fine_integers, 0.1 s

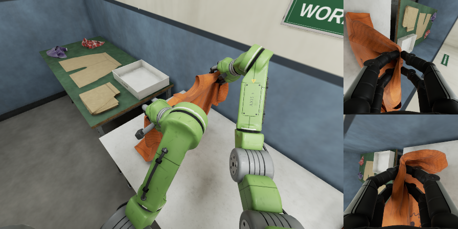R 744 -203 443, 75 18 -64, -44 -59 -68, 0, tips 19 -3 147, 18 11 147, -18 5 146, -18 -5 148. L 504 66 444, 73 37 -57, 38 48 79, 0, tips 18 5 148, 18 -10 148, -18 -6 148, -18 5 146. Base. Head 0 46. Camera 116 0 831, 70 0 -72, 0 -100 0
74411,-20327,44319,-22420,10030,-9074,0,1866,-347,14665,1842,1127,14714,-1842,483,14605,-1842,-534,14752,50397,6642,44373,9646,21599,9524,0,1803,538,14796,1842,-972,14828,-1842,-627,14828,-1842,453,14606,0,0,0,-6,7969

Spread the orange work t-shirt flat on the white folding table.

74263,-20386,44428,-22400,10011,-9099,0,1881,2895,12363,1842,-3531,11264,-1842,-3752,11160,-1842,3998,11035,50234,6586,44454,9640,21578,9529,0,1820,-3083,12232,1842,3927,10937,-1842,4081,10921,-1842,-3866,11141,-8,-8,-3,-6,7960
